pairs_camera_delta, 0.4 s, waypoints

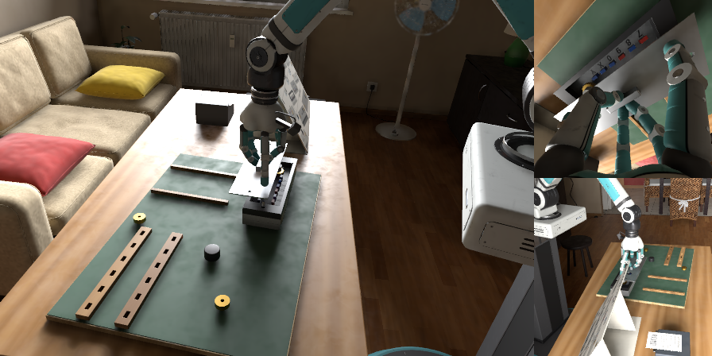R -15 -44 977, -6 85 53, -98 -16 15, 8, tips 0 -12 146, 89 -29 145, 6 10 146, -6 10 146, -89 -29 145. Base. Camera 591, 5 -85 -53

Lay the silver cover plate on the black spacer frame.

position x=+30 y=+10 z=-1 rotation rx=-0.1 ry=+0.3 rz=-0.4 grip=-8 thumb thumb_x=+0 thumb_y=+20 thumb_z=-14 index index_x=+0 index_y=+0 index_z=+0 middle middle_x=-9 middle_y=-17 middle_z=-11 ring ring_x=+8 ring_y=-16 ring_z=-10 little little_x=+0 little_y=+0 little_z=+0 | base forward=+0 left=+0 turn_left=+0.0
